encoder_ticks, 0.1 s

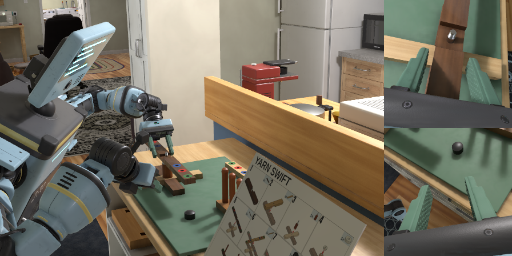R joints 89 64 -33 123 -73 72 -15, 460 -201 176, 26 72 -65, 94 -35 0, 44. L joints 129 87 -92 127 -61 51 -34, 438 262 108, 30 -69 -66, -92 -40 1, 50. Torso joints 346. Base. Camera 664 -1414 682, -7 96 -28, 100 6 -3
3065,2778,1672,3452,1215,2868,1883,44,3515,3032,997,3493,1351,2629,1661,50,346,0,0,2048

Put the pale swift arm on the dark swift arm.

3065,2778,1672,3452,1215,2868,1883,44,3518,3034,1003,3492,1356,2636,1663,50,346,0,0,2048
